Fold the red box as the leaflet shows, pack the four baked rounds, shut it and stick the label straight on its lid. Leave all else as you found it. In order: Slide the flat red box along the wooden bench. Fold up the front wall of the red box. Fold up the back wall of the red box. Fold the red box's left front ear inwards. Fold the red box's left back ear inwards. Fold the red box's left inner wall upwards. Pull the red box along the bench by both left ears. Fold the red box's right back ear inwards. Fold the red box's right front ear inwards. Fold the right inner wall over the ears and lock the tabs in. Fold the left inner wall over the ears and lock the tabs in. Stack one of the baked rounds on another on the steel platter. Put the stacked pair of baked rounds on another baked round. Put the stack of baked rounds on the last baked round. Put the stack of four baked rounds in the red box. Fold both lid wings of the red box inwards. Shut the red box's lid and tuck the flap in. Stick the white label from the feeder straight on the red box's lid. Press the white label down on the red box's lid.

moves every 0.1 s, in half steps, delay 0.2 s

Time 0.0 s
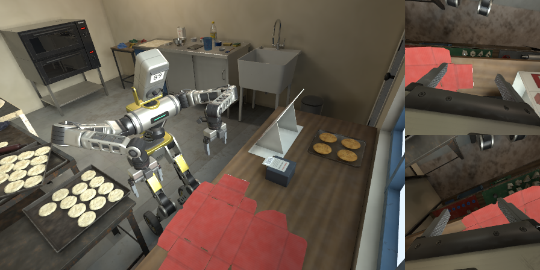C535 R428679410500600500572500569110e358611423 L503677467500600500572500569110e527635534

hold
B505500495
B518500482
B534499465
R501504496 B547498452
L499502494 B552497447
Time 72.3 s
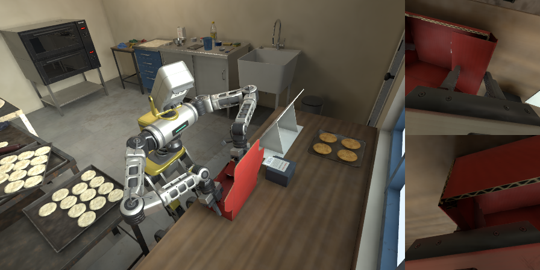C535 R503713399533591476558500581009e425663371 L533700448511597478560511579055e554635525

L523554502496498472500
L528570503493498480497
R500508500 L529570502495496484497e504526488
L510530500494500491500
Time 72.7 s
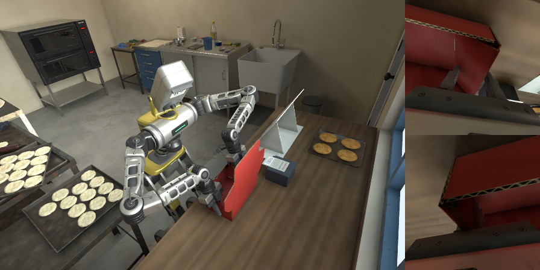C535 R503713399533591476558500581009e425663371 L536708447530593479559499581052e554635519

hold
hold
L500502500
hold
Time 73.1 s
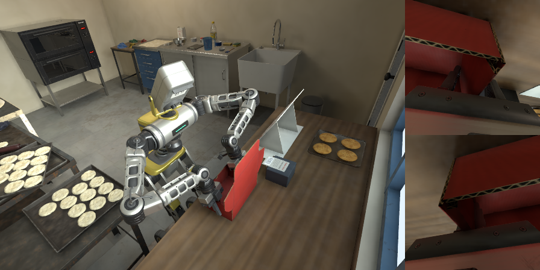C535 R503713399533591476558500581009e425662371 L537711447534591476559499581054e554637519

hold
L500500500500500500460
L500500500500500500460
L502502501501500498466
hold
L503500500
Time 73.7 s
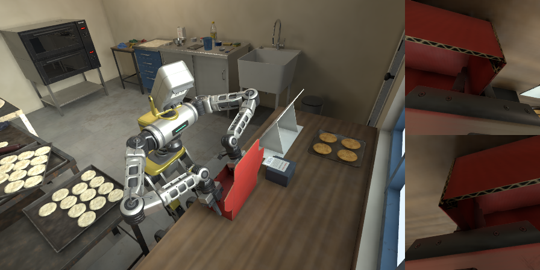C535 R503713399534591476558500582009e425662371 L537712447534591476559500581016e554637518

hold
L501498498
L502494501
L502492501
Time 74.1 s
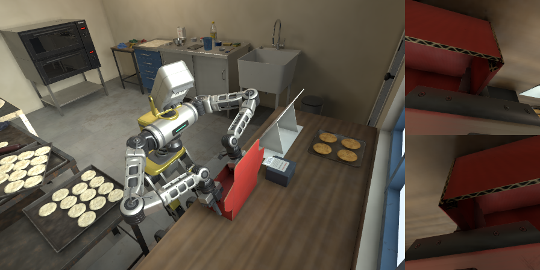C535 R503713399533591476558500581009e425662371 L537712448534591476559499581009e554637519

hold
L502506501
L502522501
L502532501
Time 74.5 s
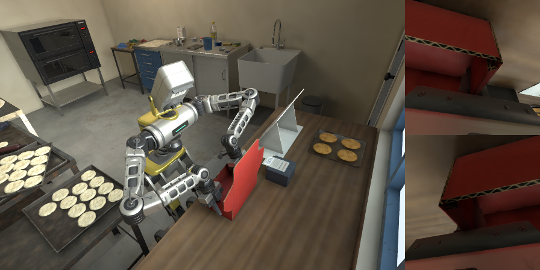C535 R503713399534591477558499582009e425662371 L537711448534591477559499581009e554636519

L502536501
L500540503
L500540503
L502538504503500500503
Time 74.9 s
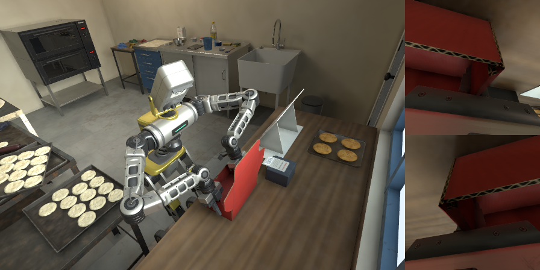C535 R502713399533591476558500581009e425662371 L538713448534591475559500581009e554638519

L503536502
hold
hold
hold
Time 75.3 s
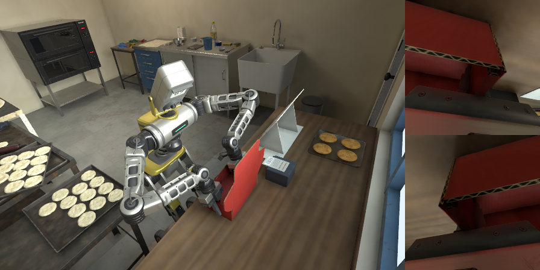C535 R502713399533591476558500581009e425663371 L537714448532592477559499581012e554638519

hold
L504520501498498493512
R499508494 L504508498
R494508485 L497498488
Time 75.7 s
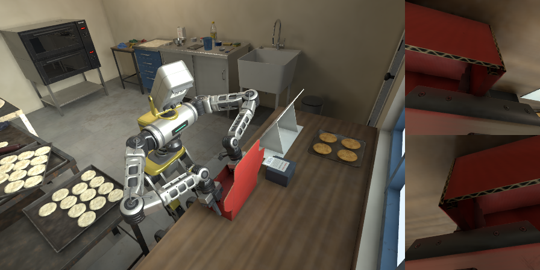C535 R502713399533591476558500581009e425663371 L537714448532592477559500581013e554638519

R485508474 L488490476
R478508466 L481482468498500496500
R478508469497500498516 L480476470
R486508479 L489472482
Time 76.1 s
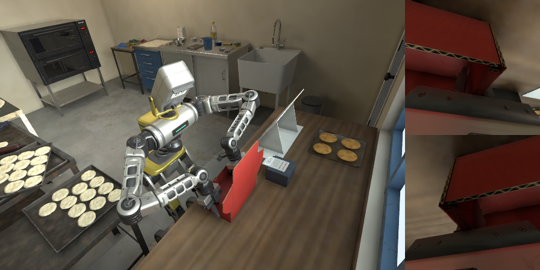C535 R500713396533591476558500581009e422662370 L536712445534591477558499581024e553638516

R494506491 L495472494
R498486496 L500492500
R500468497 L500512500
R501470498 L500514500
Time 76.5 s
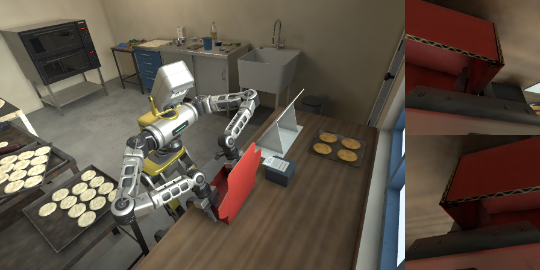C535 R498713393533591476558501581025e418661370 L533706442534591476558499581024e552635512

hold
L500502500
L500502500
hold
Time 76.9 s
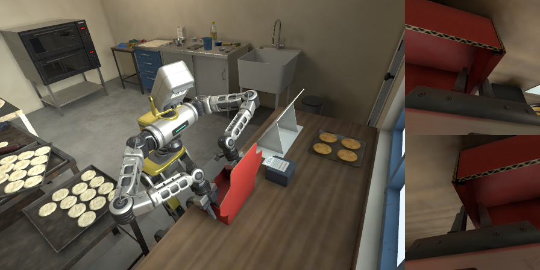C535 R498708393534591475558500581025e417659370 L533708442534591476558499581024e552636512

hold
R500498500 L500498500
R500490500e500484500 L500490500e498482499
R500476500e500470500 L500476500e498468499
R500462500e500460500 L500462500e498462499
R500454500e500458500 L500454500e499458502
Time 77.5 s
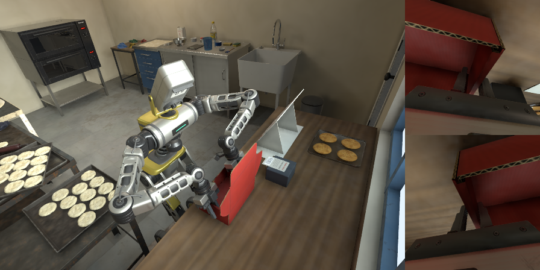C535 R498706393534591475558500581025e417656370 L533706442534591476558499581024e552632512

R500454500e500458500 L500454500e499458502
R500458500e500462500 L500458500e500460500
R500458500e500460500 L500458500e500458500
R500460500e500460500 L500460500e500460500
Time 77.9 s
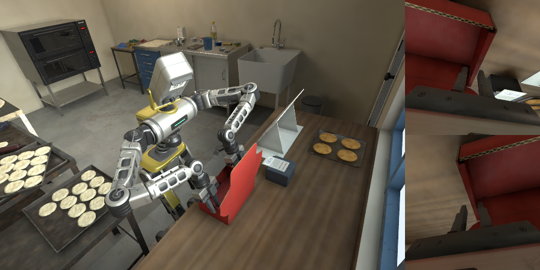C535 R498696393534591475558500581025e417647370 L533696442534591476558499581024e552623512

R500462500e500460500 L500460500e500462500
R500464500e500462500 L500464500e500462500
R500464500e500462500 L500466500e500464500
R500466500e500464500 L500466500e501466498
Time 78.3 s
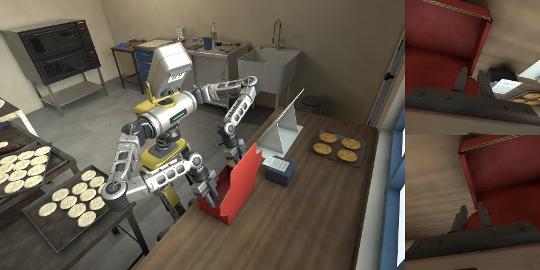C535 R498687393534591475558500581025e417638370 L533687442534591476558499581024e552615512

R500462500e500460500 L500460500e500460500
R500460500e500460500 L500460500e500460500
R500460500e500462500 L500462500e500462500
R500464500e500464500 L500464500e500462500
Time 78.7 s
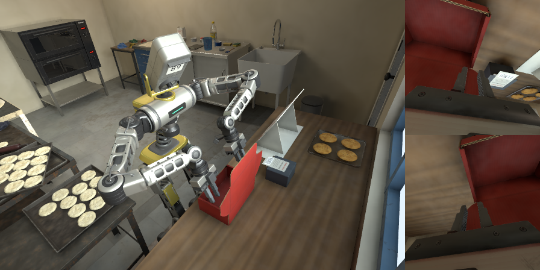C535 R498679393534591475558500581025e417630369 L533679442534591476558499581024e552606512

R500466500e500464500 L500464500e500464500
R500466500e500464500 L500466500e501466498
R502472501e500464500 L500472500e501466496
R502484501 L500484500
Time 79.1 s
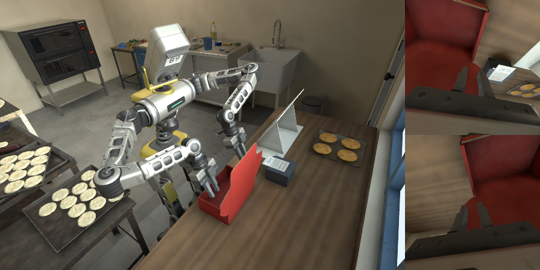C535 R498671393534591475558500581025e417622370 L533671442534591476559499581024e552599512

R500496500 L500496500
hold
hold
hold
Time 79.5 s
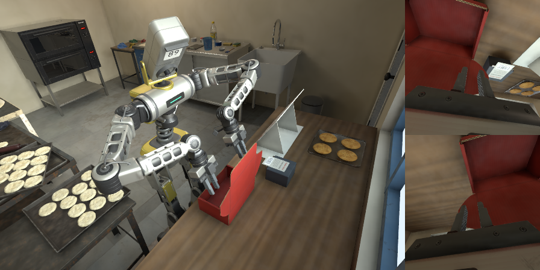C535 R498669393534591475558500581025e418620370 L533669442534591476558499581024e552596512

hold
E506501
E524502
E551504
E582505
